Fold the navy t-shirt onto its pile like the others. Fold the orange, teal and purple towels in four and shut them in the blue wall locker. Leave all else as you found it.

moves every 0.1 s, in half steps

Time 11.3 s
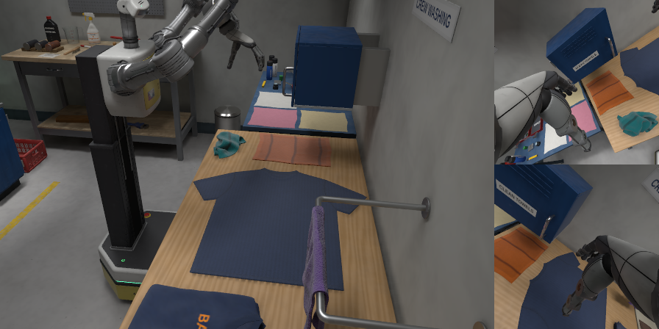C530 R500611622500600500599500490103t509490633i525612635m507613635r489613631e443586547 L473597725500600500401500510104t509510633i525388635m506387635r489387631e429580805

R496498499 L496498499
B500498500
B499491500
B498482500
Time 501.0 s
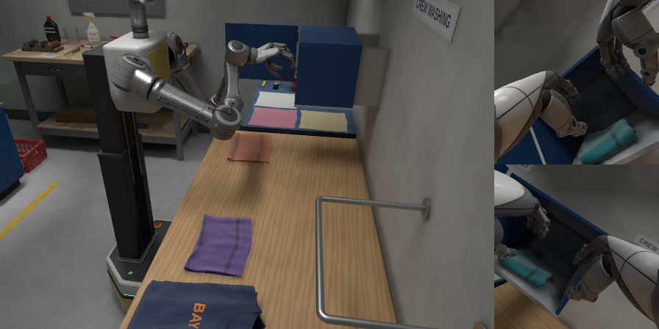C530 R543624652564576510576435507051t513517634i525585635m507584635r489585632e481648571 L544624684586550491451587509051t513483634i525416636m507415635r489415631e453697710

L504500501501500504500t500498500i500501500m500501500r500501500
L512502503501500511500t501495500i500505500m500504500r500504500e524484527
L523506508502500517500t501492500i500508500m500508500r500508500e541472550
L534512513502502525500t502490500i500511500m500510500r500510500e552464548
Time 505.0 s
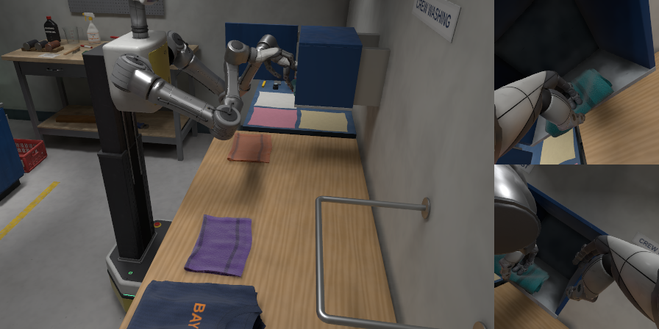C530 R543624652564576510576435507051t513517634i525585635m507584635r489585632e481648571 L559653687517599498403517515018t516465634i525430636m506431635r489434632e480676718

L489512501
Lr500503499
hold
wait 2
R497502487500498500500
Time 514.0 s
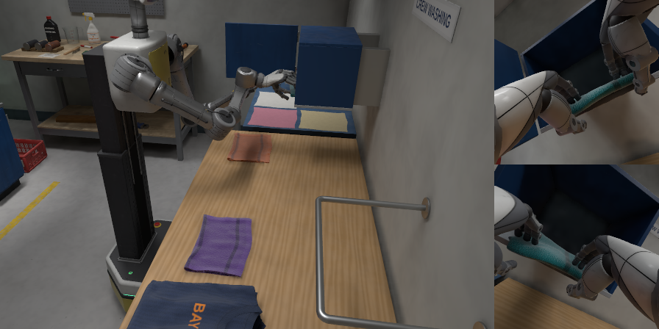C530 R554657673567574501573433486042t514522634i525581636m507581635r489576631e474661595 L558659702586547480452588499042t514478634i525420636m507419636r489419632e430704719

R494496499t501503500i500494500 L498494500i500506500m500506500r500506500
R498496500t501503500i500494500m500495500r500495500 L499492498t501496500i500506500m500505500r500506500
R500494498t501503500i500493499m500494499r500494500 L500492498t501496500i500507500m500506500r499506500
R503494497t501503500i500493499m500494499r500494500 L500494498i500507499m500506499r499506499
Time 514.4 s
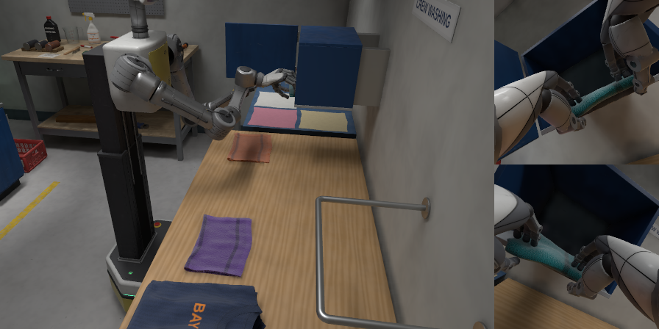C530 R554656673567574501573433486033t515526634i525575636m507576636r489571632e475661595 L558658702586547480452588499031t515473634i525427636m507425636r489426632e431704719

R503496497t501504501i500494500m500494500r500494500 L500494498t501496500i499507499m500506499r500506499
R503496497i500495500m500495500r500494499 L500494498t501496500i499507499m500506499r500506500
R503494497t501504500i500494500m500495500r500494499 L502494499t501496500m500505500r500505500
R503494497t501506500i499493500m500494500r500494499 L502494499t501496500i500506500m500505500r500505500
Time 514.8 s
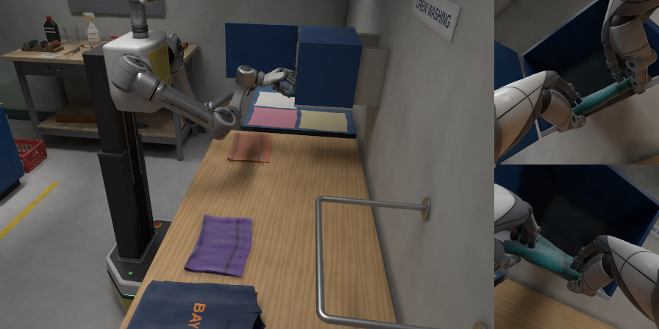C530 R555655672567574501573433486024t515530635i525569636m507571636r489564631e475660595 L559657702586547480452588499022t515469634i525432636m507430635r488432632e432703719

R503496497t501506500i499494500m500494500r500495500 L502494499t501495500i500505500m500505500r500506500
Rt501505500i500493500m500494500r500495500 L500494498t501495500i500506500m500506500r500506500
R500498498t501506500i500492499m500493499r500495500 Lt501494500i500508500m500506500r500506499
Rt501506500i500492499m499493499r500494500 Lt501493499i500508499m500507499r500507499
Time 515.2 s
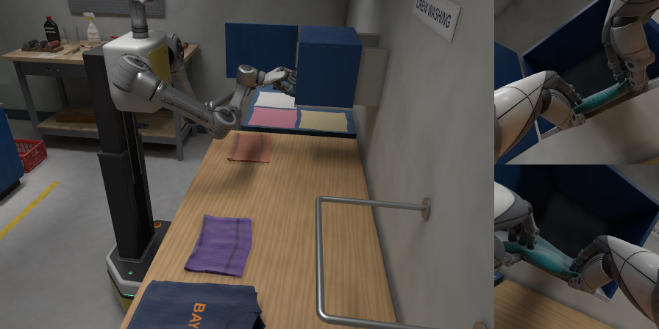C530 R555654672567574501573433486012t516536635i526563637m507565636r489559632e475660596 L559656702586547480452588499016t516467635i526436637m507435637r488437632e433703719

Rt501506500i499491499m499493499r500494500 Lt501492500i499510499m500508499r500507499
Rt501508499i499491499m500492499r500494499 Lt501497499i499507498m499508498r500507499
Rt501511497i498492497m500495498r500497499 Lt501490498i498509497m499506498r500509499
Rt503525491i497485494m499490495r500497499 Lt503475492i496516494m499510495r500506498
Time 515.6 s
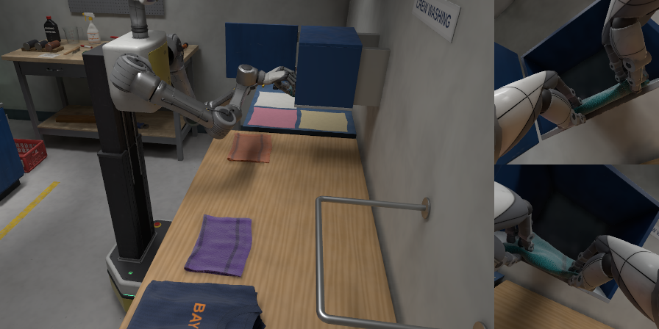C530 R555654672568574501573433486008t516537636i526559637m507563637r489554632e475660596 L559655702586546480453588499011t515467636i525442637m507438637r488441633e433703719

Rt505537484i495478490m499486493 Lt505463485i495521491m499513494r501508497
Rt505538482i495477489m499485493 Lt505460482i495522489m499514493r501509496
Rt505537483i494477490 Lt505462483i495522490r501508496
Rt505536483 Lt505464484
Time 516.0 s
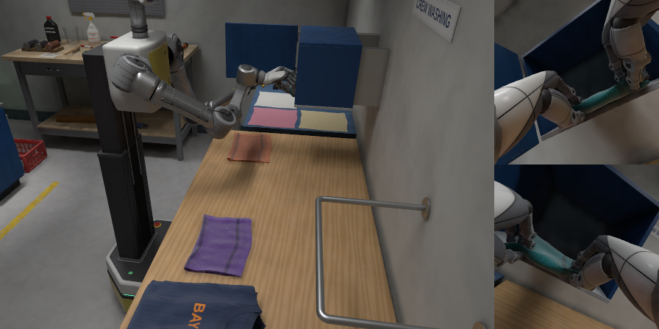C530 R555654672568574501573433486003t517541635i526558637m507563637r489554632e475660596 L559655702586546480453588499006t516462635i526442637m506438637r489442633e433703719

Rt505536483 Lt504464484
Rt505536483 Lt504464483r500507497
Rt505536482 Lt504464483
Rt505536482i493479490 Lt504464483i494524489
Rt505536482 Lt504464483
Rt505536483 Lt504465483
Rt505536483 Lt504465484
R499504498t505536483 Lt504465484i495525489
R494504499t505535483 L496504499t504465484
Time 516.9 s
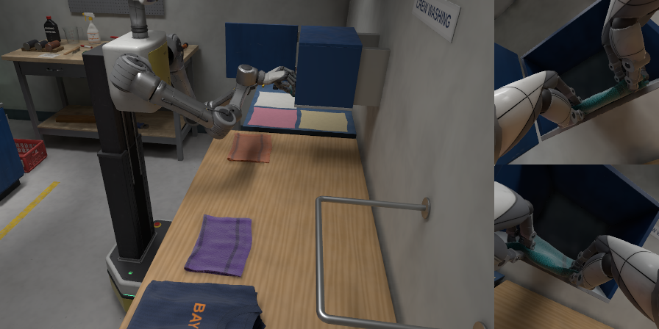C530 R555654672568574501573433486003t517542635i526559637m507563637r489554632e475660596 L559655702586546480453588500005t517461634i525441637m506438637r489442632e433703719

R488502499t504535482i494477489 L490504500t504465484
R484500500t504535482e500500498 L485502500t504465484
R482500499t504535483 L484500500t504465484
R482498499t504535483 L484500500t504465484
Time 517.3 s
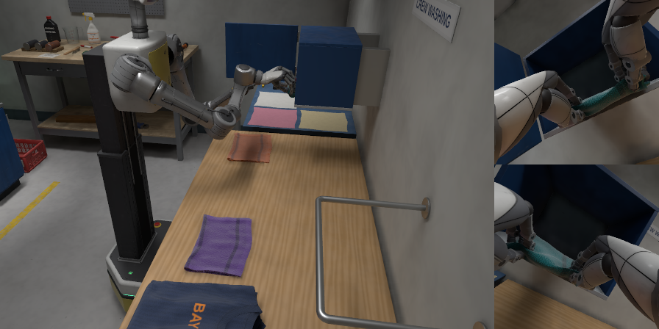C530 R552654673567574501573433486002t517542635i527558637m507562637r489553632e475660595 L556655702586546480452588499005t517461634i525442637m506439637r489443632e431704720

R484498498t504535483i494478490 L485500500t504465483
R490498500t504535483 L490498500t504465483
Rt504535483 Lt504465484
Rt504535483 Lt504465484m500514494
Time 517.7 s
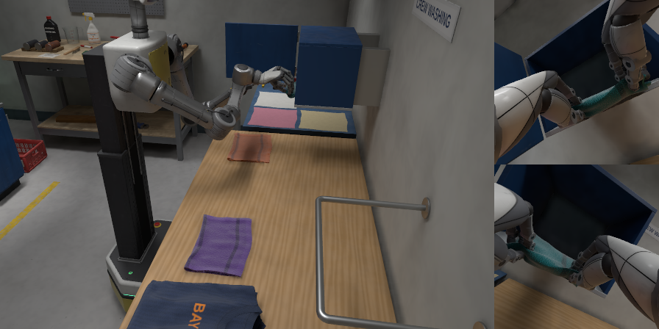C530 R551654673567574501573434486002t517542635i526558637m507562636r489552632e475661595 L555655703586547480452588499005t517461634i526442637m506439636r489443632e429704720

Rt504535483 L497498497t504465484
R497498497t504534483m499487494 Lt504464483
Rt502523490i497487494m499494496r499506501 Lt505464483
R497496497t499498498i499508500m500508499r499514501 Lt505464483
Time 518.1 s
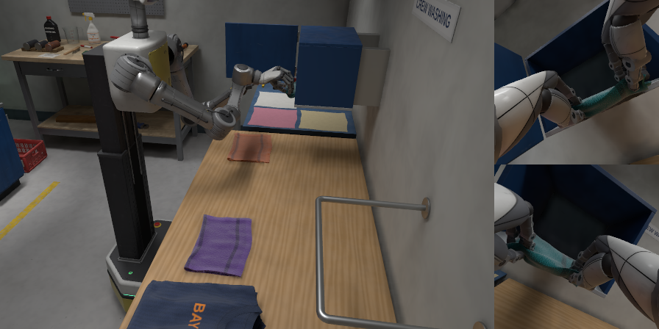C530 R551654673567574501573434486002t517542634i526559637m506563636r489555632e475661595 L555655702586547480452588499004t517461634i525442637m508440637r489443632e429704720

R496496499t497481500i500519499m500515499r500525500 Lt505464483
R496496499t496478500i499519499m500517499r500520500 Lt505464483
R496496499t497481500i499516499r501510499 Lt505464483
Rt499493500i499506500m500505500r500506499 Lt505464483
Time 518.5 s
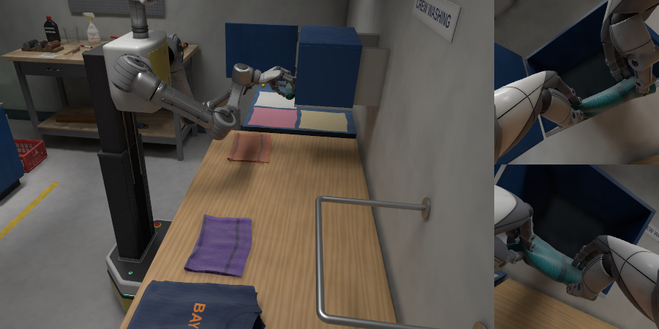C530 R550653673567574501573434486043t514521634i525580635m506580635r489577632e475661596 L555655702586547480452588499004t517461634i525442637m508440637r489444632e429704720

R499494498t500499500 Lt505464483
R502494499t500501500m500499500 Lt505464483
R502496499 Lt505464483
R502496499t500501500 Lt505464483
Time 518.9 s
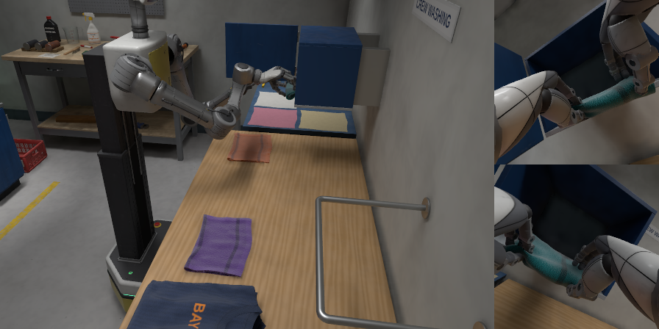C530 R551653673567574501573434486042t514521634i524580636m507580635r489581631e475660596 L555655702586547480452588499004t517461634i525442637m508440637r489444632e429704720

R503496497 Lt505464483
R505496497 Lt505464483
R511498497 Lt505464483
R517502496 Lt505464483
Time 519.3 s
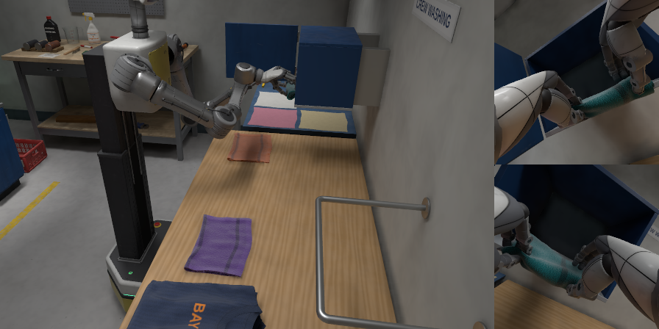C530 R553653673567574501573434486042t514522634i524580636m507580635r489581631e475660596 L555655702586547480452588499004t517461634i525442637m508440637r489444632e429704720

R514510495 Lt505464483
R505516497 Lt505464483
R500518498 Lt505464483
R499514498 Lt505464483
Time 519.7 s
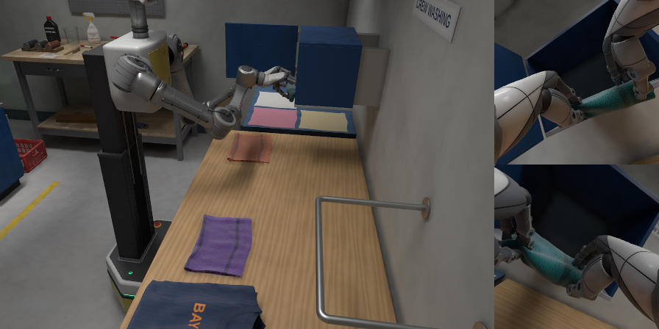C530 R555656673567574501573434486042t514522634i524580636m507580635r489581631e475661596 L555655702586547480452588499004t517461634i525442637m508440637r489444632e429704720

R497508497 Lt505464483
Re502496499 Lt505464483
Ri501499499 Lt505464483
Ri501498499 Lt505464483
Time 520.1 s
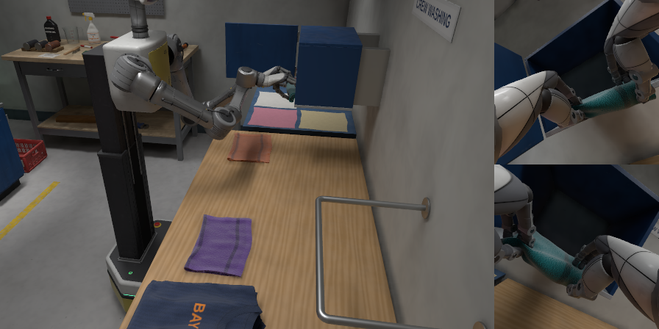C530 R555657673567574501573433486043t514522634i525581635m507581635r489581631e475661595 L555655702586547480452588499004t517461634i525442637m508440637r489444632e429704720

Rt500498500i501500499m500501500r500502500 Lt505464483
R500502498500498500500t499495500i500505500m500505500r500505500 L500498498499500496500t505464483
R503504497500494500500t499491500i500510500m500509500r500508500 L502500499498500491500t505464483
R503504495500490498500t498490500i500514500m500513500r500510500 L503502497499500489500t505464483
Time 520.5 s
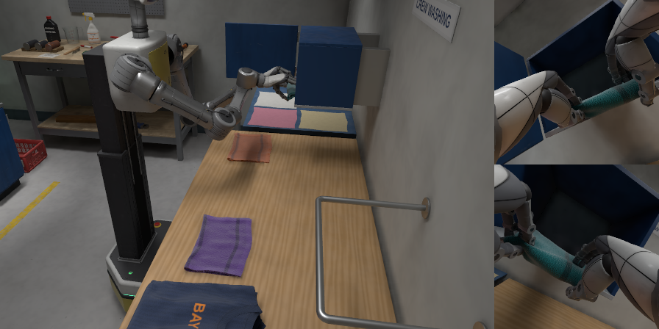C530 R556657673568574502573433488056t513515634i525588635m507588635r489587631e475661594 L556655703588543479456590498004t517461634i526442637m508440637r489444632e429704719

R503504495501490496500t499491500i500513500m499513500r500509500 L503500497499502489500t505464483i494525489
R503504495500490494500i499508500m499510500 L503500497499502489500t505464484
R503504497500492492500i499500500 L504500499499500489500t505464483
R503506497500492490500i500497500m500502500 L505502497499500489500t505464483m498514493
